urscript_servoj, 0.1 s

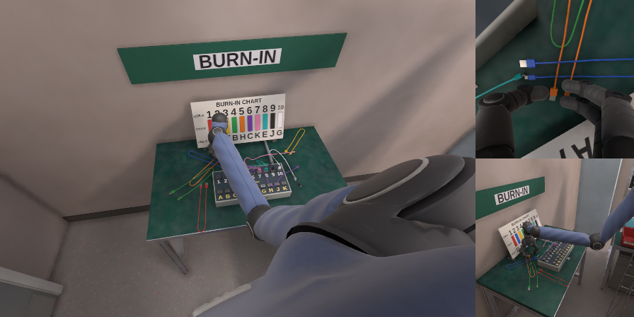R joints 22 6 9 77 27 -100 -61, 814 -416 24, 2 4 -100, 91 41 4, 20, tips 0 -22 159, 15 21 160, -15 20 160. Torso joints 941. Base. Head -35 50. Camera 120 -50 952, 52 -36 -77, -57 -82 0
servoj([0.3816, 0.0979, 0.1520, 1.3474, 0.4732, -1.7412, -1.0660])
rq_move(222)
set_thumb([0.000, -0.022, 0.159])
set_index([0.015, 0.021, 0.160])
set_middle([-0.015, 0.020, 0.160])
set_torso([0.941])
set_base([0.000, 0.000, 0.0000])
set_head([-0.6096, 0.8740])

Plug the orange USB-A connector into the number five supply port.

servoj([0.3899, 0.0904, 0.1719, 1.3281, 0.4673, -1.7435, -1.0762])
rq_move(228)
set_thumb([0.000, -0.021, 0.159])
set_index([0.015, 0.020, 0.160])
set_middle([-0.015, 0.019, 0.160])
set_base([0.000, 0.000, 0.0003])
set_head([-0.6075, 0.8730])
